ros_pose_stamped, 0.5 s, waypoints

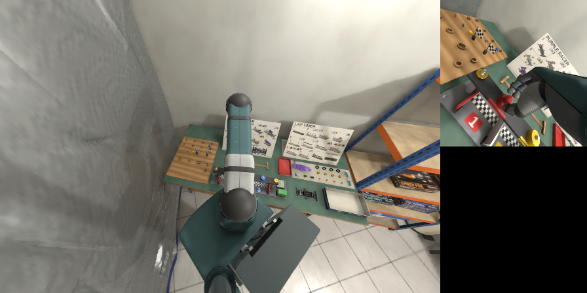R 315 -223 147, -1 -4 -100, 76 -65 2, 25, tips 15 27 124, 25 67 125, 6 66 125. Base. Camera -4 125 1053, 45 -38 -81, -65 -76 0
pose: {position: {x: 0.3151, y: -0.2231, z: 0.1473}, orientation: {x: 0.909, y: 0.416, z: -0.012, w: 0.016}}
gripper: {position: 0.0246}
thumb: {thumb_x: 0.0151, thumb_y: 0.0269, thumb_z: 0.1243}
index: {index_x: 0.0246, index_y: 0.0666, index_z: 0.1254}
middle: {middle_x: 0.0060, middle_y: 0.0663, middle_z: 0.1249}
base: {forward: 0.0000, left: 0.0000, turn_left: 0.000}

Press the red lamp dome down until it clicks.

pose: {position: {x: 0.3187, y: -0.2263, z: 0.1624}, orientation: {x: 0.909, y: 0.416, z: -0.012, w: 0.017}}
gripper: {position: 0.0277}
thumb: {thumb_x: 0.0152, thumb_y: 0.0253, thumb_z: 0.1243}
index: {index_x: 0.0243, index_y: 0.0681, index_z: 0.1254}
middle: {middle_x: 0.0060, middle_y: 0.0684, middle_z: 0.1250}
